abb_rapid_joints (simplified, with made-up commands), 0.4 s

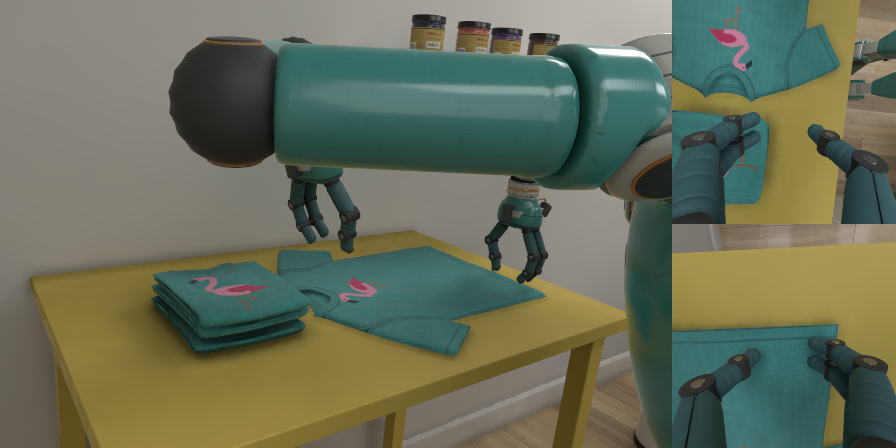R joints 96 61 -85 100 87 -72 -121, 502 -190 797, 0 0 -100, -100 -2 0, 52, tips 0 -35 145, 12 34 146, -12 34 146. L joints 69 82 -39 109 -77 84 -132, 463 267 922, 0 -30 -95, -100 -7 3, 52, tips 0 35 146, 12 -34 147, -12 -34 147. Torso joints 426. Base. Camera -169 693 1138, 80 -55 -25, -55 -83 7
T_ROB_R: MoveAbsJ [95.7,61.2,-85.3,99.7,87.1,-72.5,-121.1], v10, fine, tool0;
T_ROB_R: g_MoveTo 51.8;
T_ROB_R: Set_thumb [0.0,-35.0,145.3];
T_ROB_R: Set_index [11.5,33.9,146.4];
T_ROB_R: Set_middle [-11.5,33.9,146.4];
T_ROB_L: MoveAbsJ [68.7,81.6,-39.2,108.6,-77.0,83.9,-132.5], v10, fine, tool0;
T_ROB_L: g_MoveTo 52.1;
T_ROB_L: Set_thumb [0.0,35.2,145.7];
T_ROB_L: Set_index [11.5,-34.0,146.8];
T_ROB_L: Set_middle [-11.5,-34.0,146.8];
Set_torso [426.3];
Set_base [0.0,0.0,0.0];

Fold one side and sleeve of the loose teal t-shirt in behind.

T_ROB_R: MoveAbsJ [95.8,61.3,-85.2,99.8,87.1,-72.5,-121.1], v10, fine, tool0;
T_ROB_R: Set_thumb [0.0,-34.7,145.4];
T_ROB_R: Set_index [11.5,34.3,146.5];
T_ROB_R: Set_middle [-11.5,34.3,146.5];
T_ROB_L: MoveAbsJ [83.2,74.6,-54.8,106.0,-80.3,84.8,-127.0], v200, fine, tool0;
T_ROB_L: Set_thumb [0.0,34.8,145.9];
T_ROB_L: Set_index [11.5,-34.0,147.0];
T_ROB_L: Set_middle [-11.5,-34.0,147.0];
Set_base [-0.1,-0.1,0.0];
